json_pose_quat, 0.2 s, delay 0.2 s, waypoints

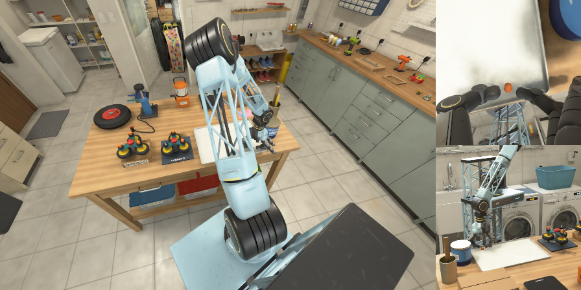R 434 -402 899, 0 0 -100, -64 -77 0, 28, tips 0 -27 157, 30 124 158, 0 24 160, -30 122 159. Camera 4 159 1712, 54 -37 -76, -56 -83 0
{"arm": {"position": [0.434, -0.402, 0.899], "rotation": [0.001, -0.940, 0.341, 0.001], "gripper": 0.028, "thumb": [0.000, -0.027, 0.157], "index": [0.030, 0.124, 0.158], "middle": [0.000, 0.024, 0.160], "ring": [-0.030, 0.122, 0.159]}}

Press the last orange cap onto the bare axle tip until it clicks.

{"arm": {"position": [0.433, -0.402, 0.893], "rotation": [-0.001, -0.940, 0.342, 0.004], "gripper": 0.026, "middle": [0.000, 0.024, 0.159], "ring": [-0.030, 0.126, 0.156]}}
